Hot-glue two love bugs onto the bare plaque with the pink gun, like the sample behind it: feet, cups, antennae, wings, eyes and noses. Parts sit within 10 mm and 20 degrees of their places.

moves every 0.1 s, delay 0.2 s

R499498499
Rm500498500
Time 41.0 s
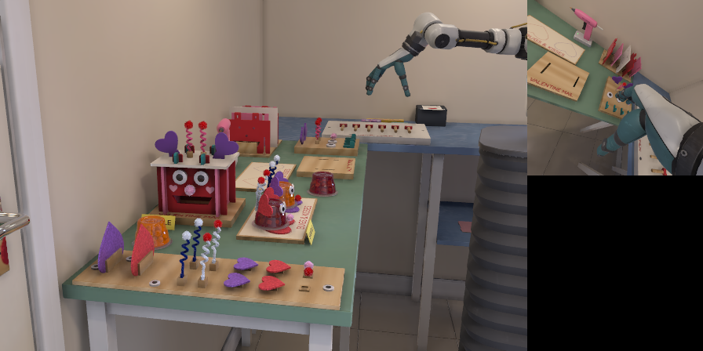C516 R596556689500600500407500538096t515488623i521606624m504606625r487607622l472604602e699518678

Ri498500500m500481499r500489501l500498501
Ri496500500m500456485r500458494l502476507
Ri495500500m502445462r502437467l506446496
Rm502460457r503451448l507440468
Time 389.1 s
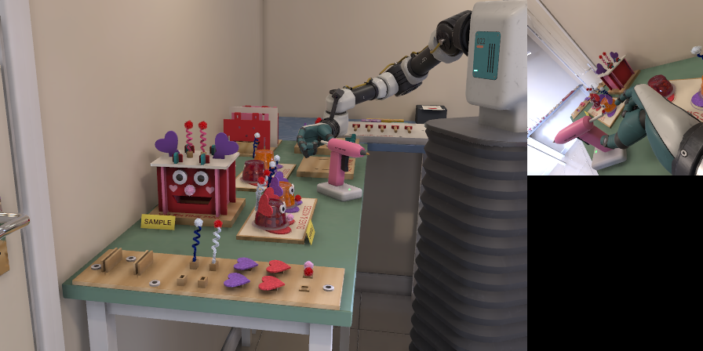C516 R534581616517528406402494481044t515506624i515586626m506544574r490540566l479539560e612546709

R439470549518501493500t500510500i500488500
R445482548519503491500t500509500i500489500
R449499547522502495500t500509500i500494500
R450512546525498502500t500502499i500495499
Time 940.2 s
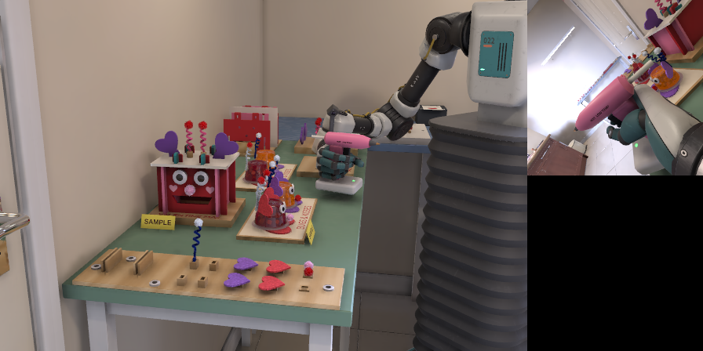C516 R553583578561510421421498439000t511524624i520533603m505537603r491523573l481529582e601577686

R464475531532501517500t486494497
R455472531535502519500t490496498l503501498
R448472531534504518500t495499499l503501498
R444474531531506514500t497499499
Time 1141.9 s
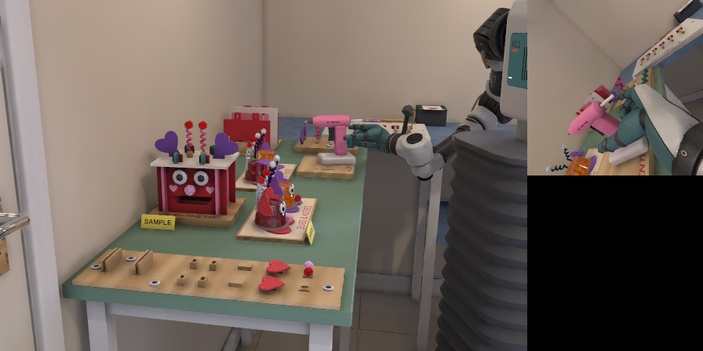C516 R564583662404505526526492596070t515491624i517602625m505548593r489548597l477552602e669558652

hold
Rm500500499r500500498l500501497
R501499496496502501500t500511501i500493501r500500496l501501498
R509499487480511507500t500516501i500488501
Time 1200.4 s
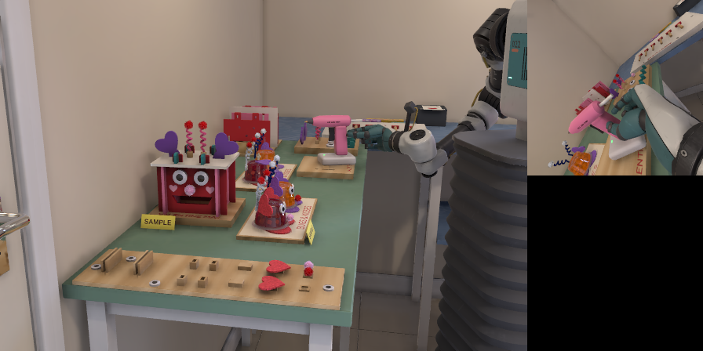C516 R565583661403508523523497597015t515527626i515569627m506544579r490540568l479539560e670555655

Rt500477496i505519496m500544520r497561533l491563531
Ri504508498m501525502r500546508l492555509
Rm501511499l498529495
Rr501509498l500511495
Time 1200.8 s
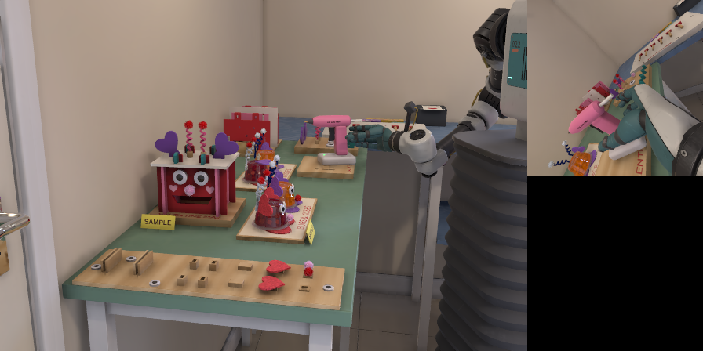C516 R565583661403508523523497597093t515491624i518603625m503595626r487584623l475572609e670555655

R494500500t500509501i500490501m500495500r500491499l501497501
R483503503t501512501i500488501m500488500l500494503
R471505506500499500500t500508501i500494500m500489500r500490500l500495502
R464505507t500506500i500497500l500498501
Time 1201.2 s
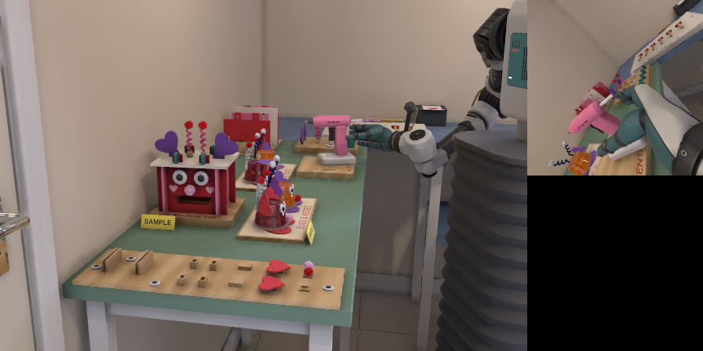C516 R564583661403508523523497597096t515490624i521602625m504603625r488602622l472601604e669555654

R463504507t500507501i500497500m500499500
R466503506t500502500i500498500m500499500
R471501505i500499500
R479500504
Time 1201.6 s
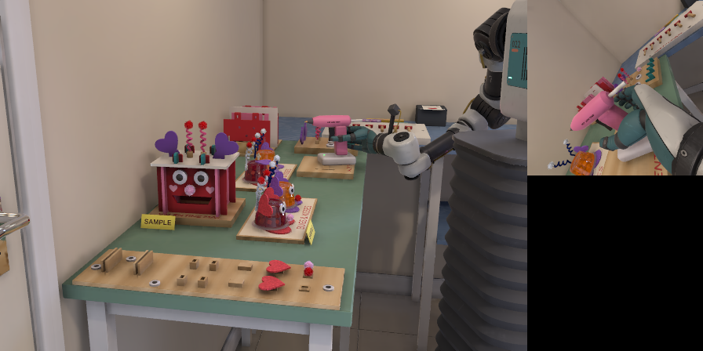C516 R552585664403507522522497597077t515501624i521593626m504593625r488593622l472593608e663563651

R487500502
hold
R498499499
hold
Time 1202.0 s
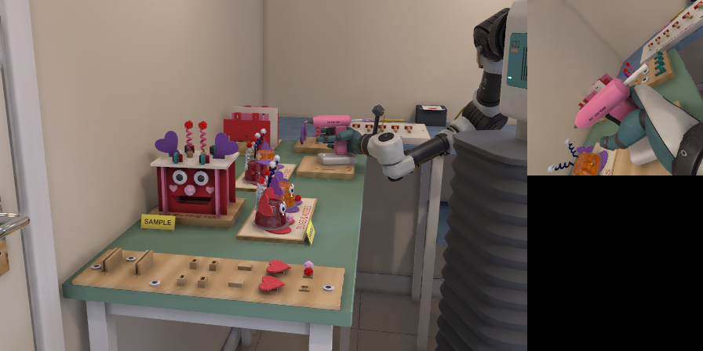C516 R544586666403507523522497597076t515501624i521592626m504592625r488593622l472594608e657568648

hold
hold
hold
R500498499
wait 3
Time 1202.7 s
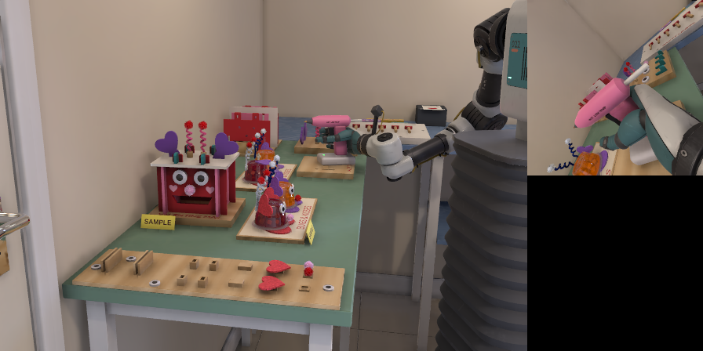C516 R543586666403508522522497597076t515501624i521592626m504592625r488593622l472594608e657568648

Rt501506500i500488500m500488500r500488500l498499500
Ri501484500m499488501r499484500l495490503
Ri503492502m498492503r498482499l497483504
Ri502492502m499492503r499483497l498483503
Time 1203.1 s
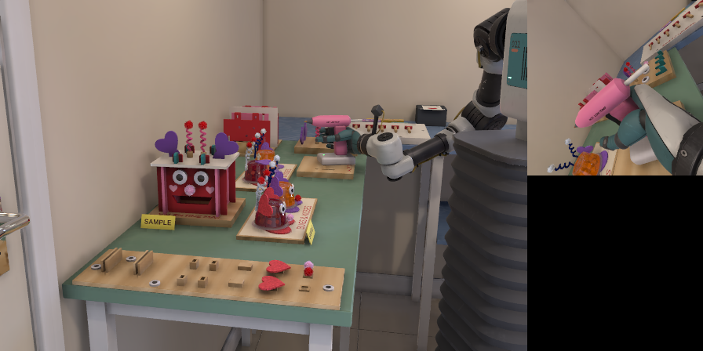C516 R543586666403508522522497597072t515502624i521589626m504589625r488590622l472593608e657568648

Ri500492501m500491502r500483496l501484501
Ri499490500m500488500r502484495l501484500
Ri499490500m501487499r502485493l502484499
Ri499490499m501487498r502486492l504485497
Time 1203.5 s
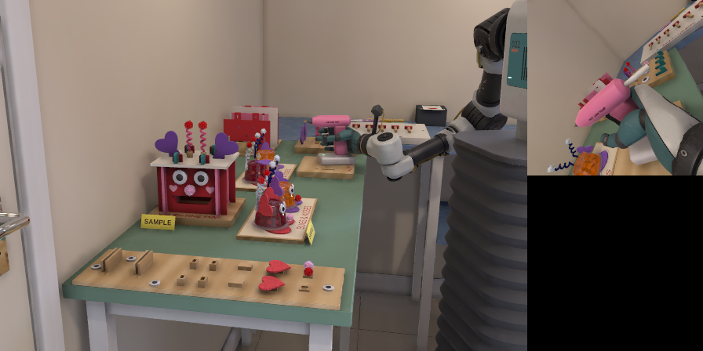C516 R543586666403508522522497597052t516507624i522573628m503574629r486563618l468570612e657568648

Ri499488498m501487497r502486491l507487496
Ri499489498m500491498r502487490l508488495
Rr501488490l507488494
Rr501490489l506488493
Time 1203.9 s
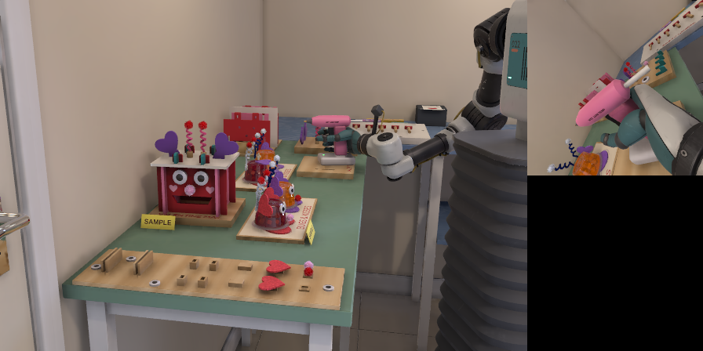C516 R543586666403508522522497597039t516507624i521562627m504560627r489547610l473553609e657568648

Rr501491488l504488492
Rt501512500i500494497m501492494r501496492l502498497
Ri500493496m501487492r501493487l503496495
Rt502517499i500493496m501489492r501494487l505491491
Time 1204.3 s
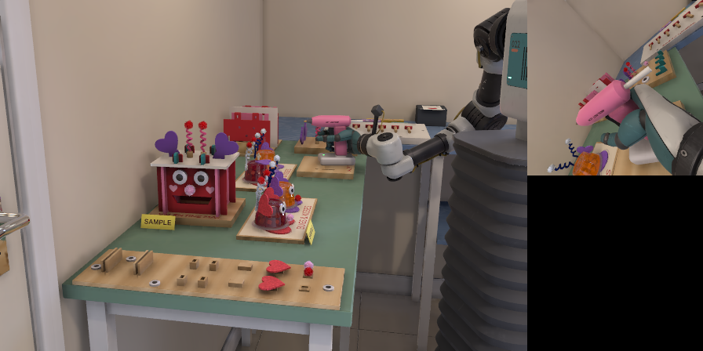C516 R543586666403508522522497597032t516507624i521554625m504554625r491531593l480537600e657568648

Rt501514499i500494496m501493493r501495488l505491490
Rt500510501i499495496m500496495r500498491l504491489
Rt499505501i499495496m500497495r500500493l503493490
Rt498498501i500496496m500498495r499500493l503494490
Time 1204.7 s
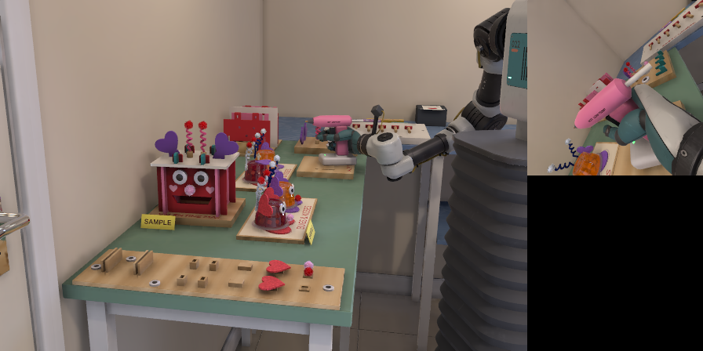C516 R543586666403507522522497597002t518525624i521545620m505541615r492525579l482529592e657568648

R500499499t496489501i500496496m500498495r499500493
Rt495482500i500497496m500498495r499500493
Rt496479499i499497496m500499495r499501494
hold
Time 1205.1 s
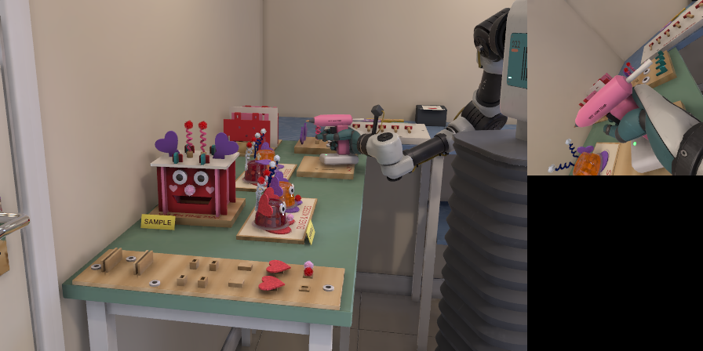C516 R543586666403507522522497597003t516521626i520540615m505538609r492525575l482525585e657568648

Rt503515498i500498496m500500497
Rt505527498i500498496
Rt504520498i500498495
R499492499t502511498i500498495
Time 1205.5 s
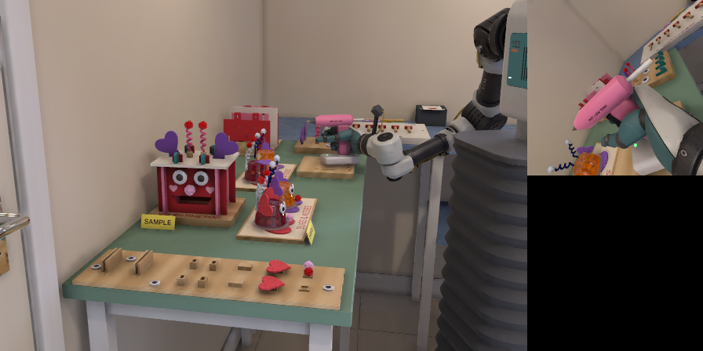C516 R543586666403507523522497597009t514513625i520536609m505537603r491524574l482524584e657568648

R499479499t500502500i500498496
R500471498497501501500t499495501
R502474498492502502500
R504483497483503504500
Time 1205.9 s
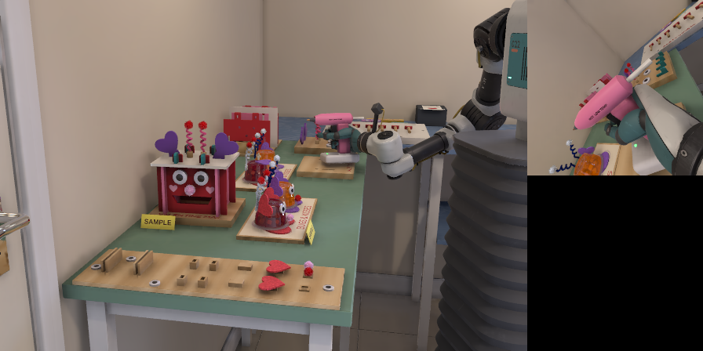C516 R543583666403507522522497597000t517526623i520534604m505537603r491524574l482524584e656566650

R504490495473505507500
R502493496467508510500
R496494499465511514500
R489492504466513518500
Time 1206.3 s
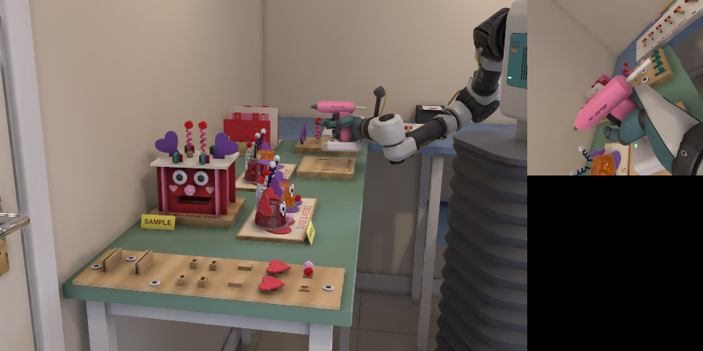C516 R545576665403507524525518595000t516520624i520533603m505537603r491524574l482524584e654557658

R483490510468514522500
R479486515471515524500
R476483518473517526500
R475481520474518527500
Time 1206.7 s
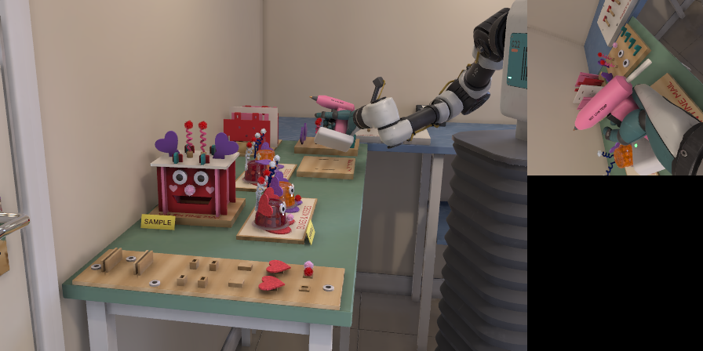C516 R542573668407499537529562573001t516519624i520533603m505537603r491524574l482524584e647552663

R476480520475518528500
R477478521476517529500
R477478521475517529500
R478478520475517529500
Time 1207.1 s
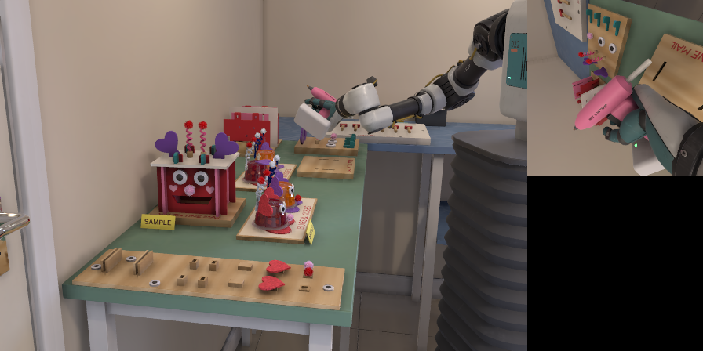C516 R534567677421485560514590541001t516519624i520533603m505537603r491524574l482524584e637550664

R478479517475516528500
R479480515474516528500
R479480513473515528500
R479481509473514527500
